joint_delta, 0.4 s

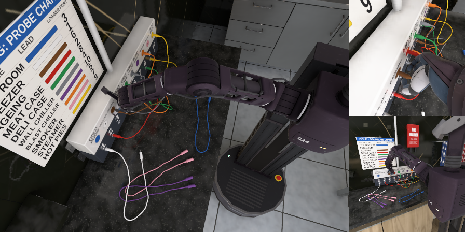R joints 140 43 126 70 -14 36 -46, 287 -715 166, 46 -44 -78, -89 -16 -43, 14, tips 13 20 91, 14 58 91, 6 36 58, -9 35 50, -18 34 46. Torso joints 737. Base. Camera 574 -284 903, -43 -25 -87, -45 89 -3

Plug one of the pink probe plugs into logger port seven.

R582370440706505440513499t500501500i500500500m500500503r500499505l500500501 B500500500
